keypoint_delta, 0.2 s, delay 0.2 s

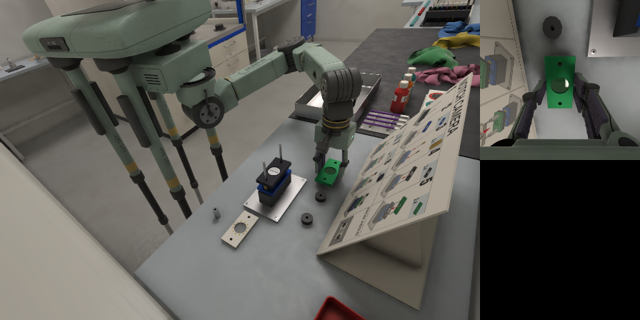R 180 494 505, 0 100 0, -79 0 62, 47. Base. Camera 532, -10 64 76, 99 16 0

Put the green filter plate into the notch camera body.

R447394487492499505506500493 B500500500
